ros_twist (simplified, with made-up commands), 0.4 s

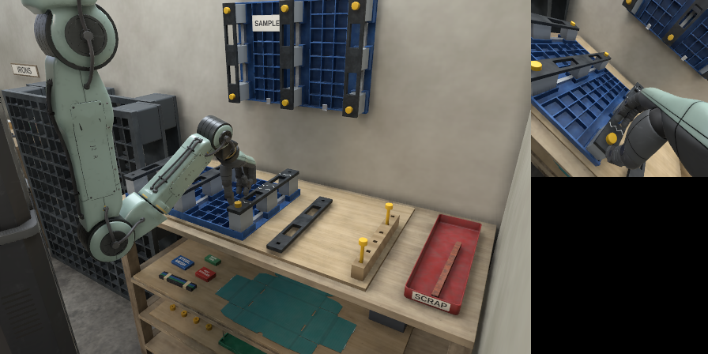R 446 107 951, 0 0 -100, 85 52 0, 50, tips 20 22 148, 31 90 150, 8 91 150, -13 48 80. Base. Camera -45 -790 1447, 51 76 -40, 83 -56 -3

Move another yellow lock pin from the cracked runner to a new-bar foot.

twist: {linear: {x: -0.001, y: 0.003, z: 0.000}, angular: {x: 0.00, y: 0.00, z: 0.00}}
gripper: {position: 0.050}
thumb: {thumb_x: 0.000, thumb_y: 0.000, thumb_z: 0.000}
index: {index_x: 0.000, index_y: 0.000, index_z: 0.000}
middle: {middle_x: 0.000, middle_y: 0.000, middle_z: 0.000}
ring: {ring_x: 0.000, ring_y: 0.000, ring_z: 0.000}
cmd_vel: {linear: {x: 0.000, y: 0.000}, angular: {z: 0.000}}
